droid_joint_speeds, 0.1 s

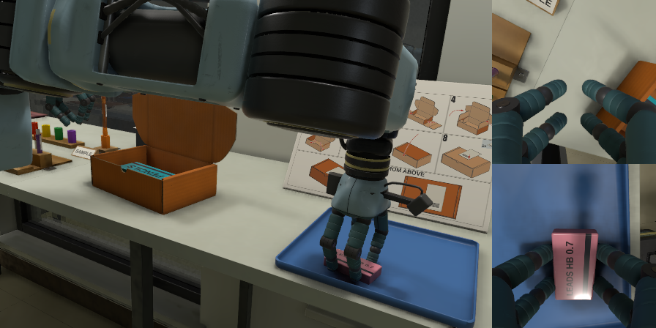R joints 77 92 -90 106 -93 78 21, 385 -464 881, 0 1 -100, -99 12 0, 34, tips 19 -25 131, 19 26 131, -19 25 131, -19 -25 131. L joints 109 73 -103 125 -86 80 -6, 420 243 993, 16 -11 -98, 51 -84 18, 13, tips 19 15 131, 19 -15 131, -19 -15 131, -19 15 131. Torso joints 684. Base. Camera -158 -618 1174, 81 52 -27, 55 -83 5

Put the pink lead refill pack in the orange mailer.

[0.05, 0.02, 0.06, 0.04, 0.03, 0.10, 0.01, 0.83, 0.000, 0.000, 0.000, 0.000, 0.000, 0.000, 0.000, 0.000, 0.000, 0.000, 0.000, 0.000, 0.00, 0.00, 0.00, 0.00, 0.00, 0.00, 0.00, 0.87, 0.000, 0.000, 0.000, 0.000, 0.000, 0.000, 0.000, 0.000, 0.000, 0.000, 0.000, 0.000, 0.000, 0.000, 0.000, 0.00]
